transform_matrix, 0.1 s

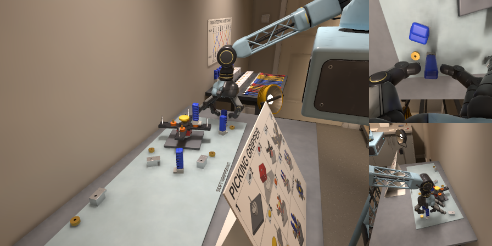R 491 -435 66, 1 0 -100, 100 -2 1, 39, tips 0 -32 158, 30 124 157, 0 30 160, -30 122 159. Camera 173 515 505, 44 -79 -43, -88 -47 -4
matrix: 0.015 1.000 0.005 0.491 1.000 -0.015 0.005 -0.435 0.005 0.005 -1.000 0.066; gripper: 0.039; thumb: 0.000 -0.032 0.158; index: 0.030 0.124 0.157; middle: 0.000 0.030 0.160; ring: -0.030 0.122 0.159

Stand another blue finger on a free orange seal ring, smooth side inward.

matrix: 0.014 1.000 0.007 0.492 1.000 -0.014 0.004 -0.435 0.004 0.007 -1.000 0.067; gripper: 0.035; thumb: 0.000 -0.029 0.158; middle: 0.000 0.027 0.160; ring: -0.030 0.125 0.156
